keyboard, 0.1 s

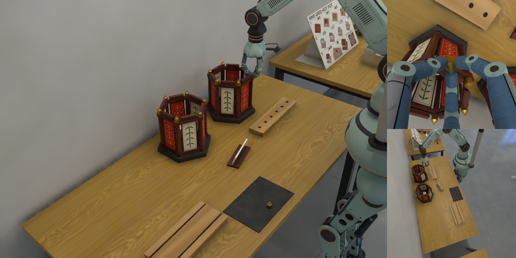R 221 837 1537, -1 100 -1, -66 -1 -75, 12, tips 0 -15 145, 12 7 145, -12 7 145. Base. Camera 1069, -3 59 81, 100 4 0

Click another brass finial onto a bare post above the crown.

> a1 w13 x12 thumb 0 2 -1 index -1 -1 -1 middle 2 -2 -1
